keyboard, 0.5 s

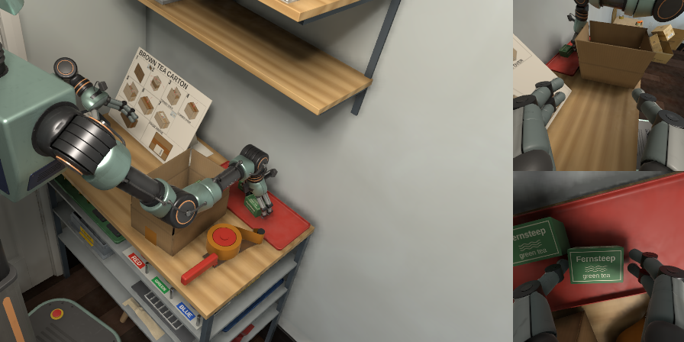R 188 1144 1102, 20 97 14, 60 0 -80, 87, tips 0 -53 146, 12 52 147, -12 52 147. L -281 955 1194, 78 50 -38, -44 0 -90, 99, tips 0 59 146, 12 -58 147, -12 -58 147. Base. Camera 1178, 11 67 74, 99 -16 0

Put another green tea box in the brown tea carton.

R> x23 thumb 0 12 -1 index 0 -10 0 middle 0 -11 0
